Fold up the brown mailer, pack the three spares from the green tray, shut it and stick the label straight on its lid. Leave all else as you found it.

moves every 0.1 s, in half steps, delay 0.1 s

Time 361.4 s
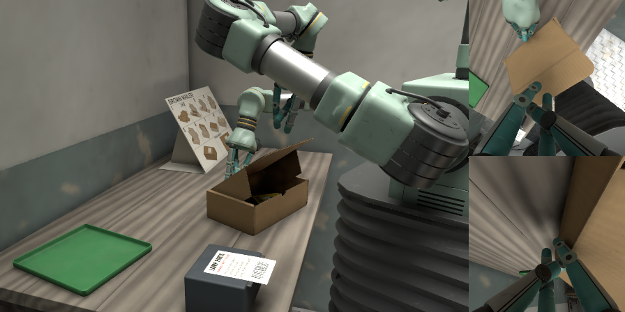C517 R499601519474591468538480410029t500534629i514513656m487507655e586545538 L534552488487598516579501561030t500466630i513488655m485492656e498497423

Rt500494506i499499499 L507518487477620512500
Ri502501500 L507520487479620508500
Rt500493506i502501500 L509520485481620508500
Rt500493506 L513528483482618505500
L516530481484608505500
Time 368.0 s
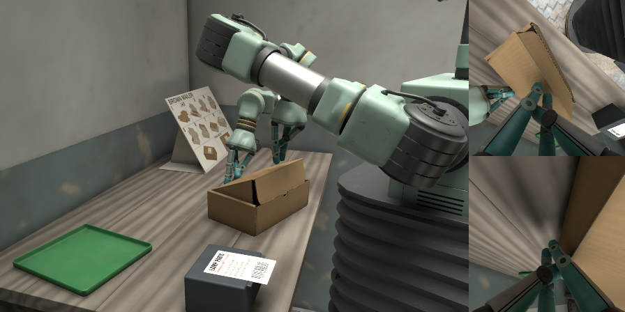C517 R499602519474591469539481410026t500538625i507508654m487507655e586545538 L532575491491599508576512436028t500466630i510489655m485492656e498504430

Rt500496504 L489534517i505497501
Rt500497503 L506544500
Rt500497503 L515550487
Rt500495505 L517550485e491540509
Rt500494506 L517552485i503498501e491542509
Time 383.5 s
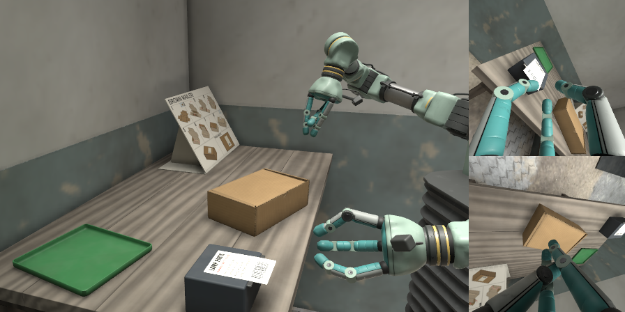C517 R557564516469593479443464426025t500533630i507508654m485508655e613537581 L538583389406517530484402505032t500524647i521488647m479488647e637578317

L445588519502502500500
R502498500 L441594519
L459568513500502500500
L481536508
hold
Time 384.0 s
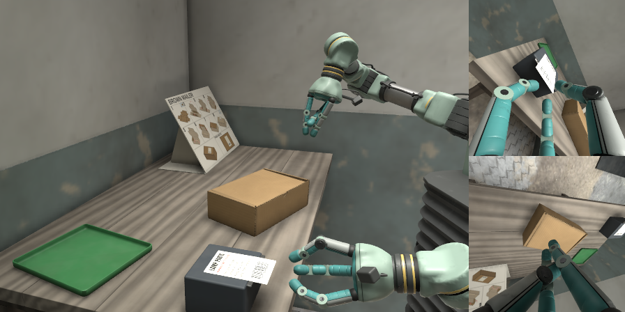C517 R557564516469593479443464426025t500533630i507508654m485508655e613537581 L528598392406517531483402505032t500524647i521488647m479488647e632588323

L502500500
hold
hold
L486500505
R502498500 L473502508
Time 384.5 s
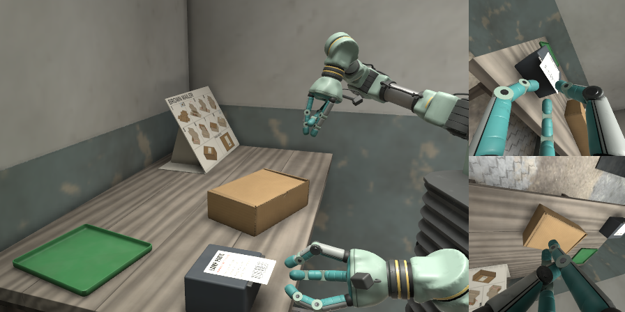C517 R557564516469593479443464426025t500533630i507508654m485508655e613537581 L527600392406518531483402506032t500524647i521488647m479488647e632589324

L463504513
L463504513
L467500511
L471498510
L475498508
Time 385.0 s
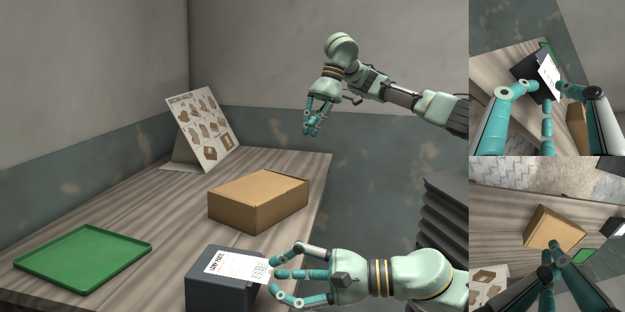C517 R557564516469593479443464426025t500533630i507508654m485508655e613537581 L520601395406517531483402505032t500524647i521488647m479488647e627590328

L479498508
L484496505
hold
hold
L502498500
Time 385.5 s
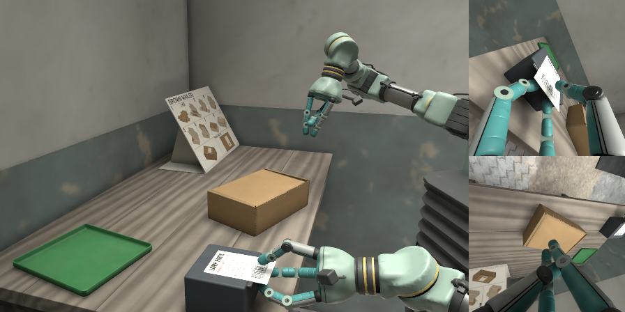C517 R557564516469593479443464426025t500533630i507508654m485508655e613537582 L516601396406518531483402506032t500524647i521488647m479488647e623590330

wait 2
L502494498t500495500i495503500m504502500
L502492498
Lt500495500i495503500m505502500
L504494500t500495500i495503500m505502500
Lt500495500i495503500m505502500
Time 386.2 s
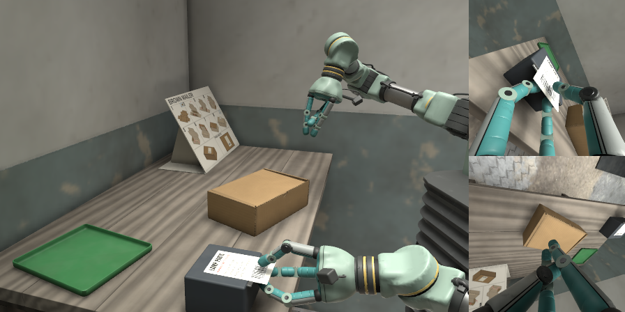C517 R557564516469593479443464426025t500533630i507508654m485508655e613537582 L516600396406518531483402505022t500519647i516491647m483490647e623590330

Lt500495500i495503500m504503500
Lt500495500i495503500m505503500
Lt500495500i495503500m505503500
Lt500495500i494503500m505503500
Lt500495500i494503500m505503500
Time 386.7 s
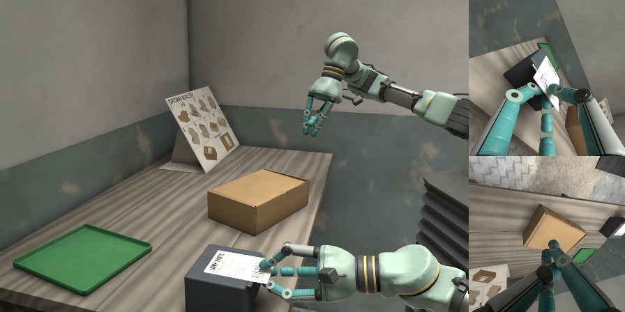C517 R557564516469593479443464426025t500533630i507508654m485508655e613537582 L516600396406518531483402505006t500511647i509495647m490494647e623590330

Lt500499500i495503499m505503500
Lt500498499i497502498m502501499
Lt500495497i494504495m505503496
Lt500492496i490506493m509505494
Lt500490495i487508492m511507493
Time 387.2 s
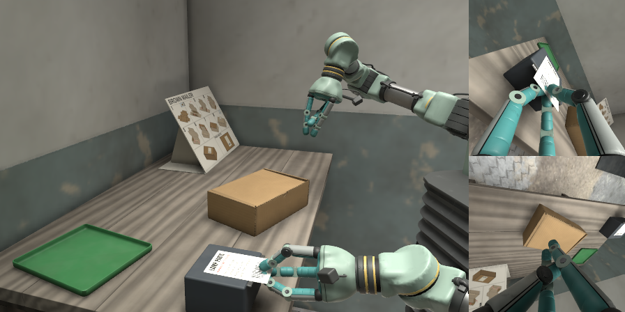C517 R557564516469593479443464426025t500533630i507508654m485508655e613537582 L516600396406518531483402505001t500509647i506496647m493496647e623590330

hold
hold
L508492497
L514486497
L520474494
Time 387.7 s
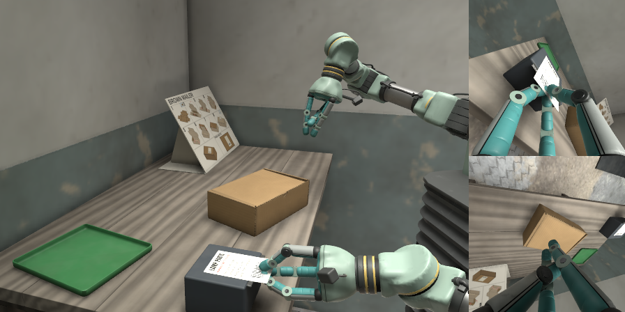C517 R557564516469593479443464426025t500533630i507508654m485508655e613537582 L516600396406518531483402505000t500509647i505497647m493497646e623590330

L523462492i488507492
L525448490
L521446492
L516458495
hold
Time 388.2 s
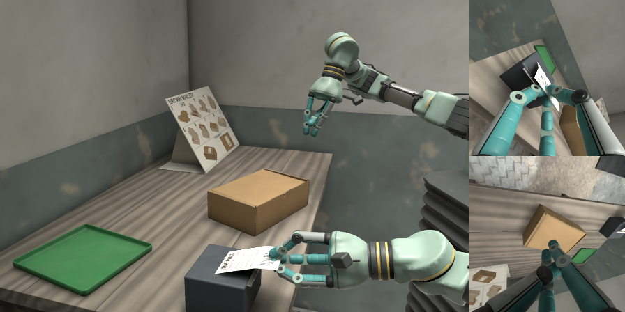C517 R557564516469593479443464426025t500533630i507508654m485508655e613537582 L520591394406517531483402505000t500509647i505497647m493497646e625584326

hold
hold
hold
R486502501 L507470542500504500500e475498516
R470508502 L511446585500510498500
R456512502 L515434627500514498500
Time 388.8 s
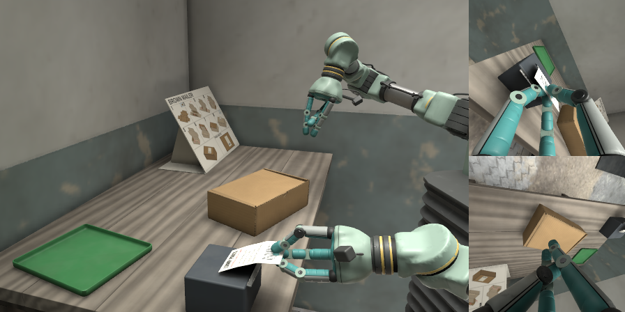C517 R557564516469593479443464426025t500533630i507508654m485508655e613537581 L521590395407518531483402506000t500509647i505497647m493497646e625583326

R452514504 L514446643498516496500
R452514504 L516464649498518496500
R452512504 L519472653498518496500
R452512502 L519482653498518496500
R452512502 L519486653498518496500
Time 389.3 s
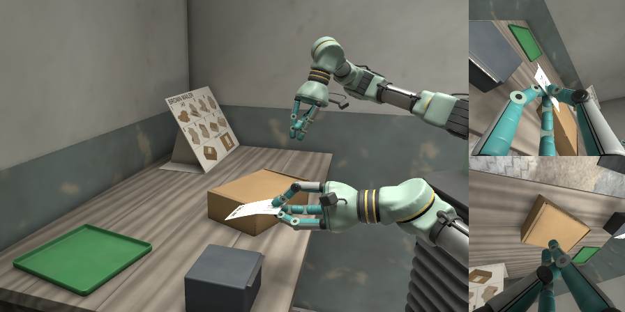C517 R546567517469593478443464426025t500533630i507508654m485508655e608538578 L524580427412520542482402509000t500509647i505497647m493497646e605580342

R452512502 L517492653498518498500
R452512502 L517496653498518498500
R452512502 L519500655498518498500e443510615
R452512500 L519500653498518496500e450506617
R452512500 L519504653498518496500
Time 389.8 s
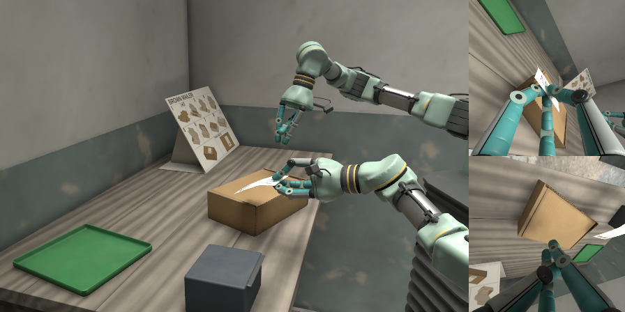C517 R537570518469593478443464426025t500533630i507508654m485508655e604539575 L527579456417522551481403512000t500509647i505497647m493497646e594580359

R452512500 L519504651500518496500
R452512502 L519504653500518496500
R456510502 L518504645500516496500
R470506500 L515502603498512498500
R484502499 L509500555
